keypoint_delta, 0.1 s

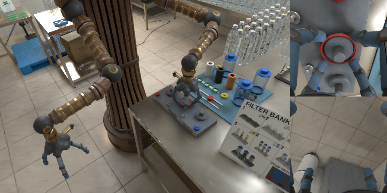R -505 931 532, 0 100 0, 27 0 -96, 195, tips 0 -110 179, 109 0 179, 0 109 179, -109 0 179. L 178 861 833, -1 100 0, 18 1 98, 74, tips 0 47 179, 47 0 179, 0 -47 179, -47 0 179. Base. Camera 924, -6 69 72, 100 8 0

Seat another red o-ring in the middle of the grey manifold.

R500500500m500500500 L500507501500500495502500503t500499499i498500500m500502499r501500499 B500500500
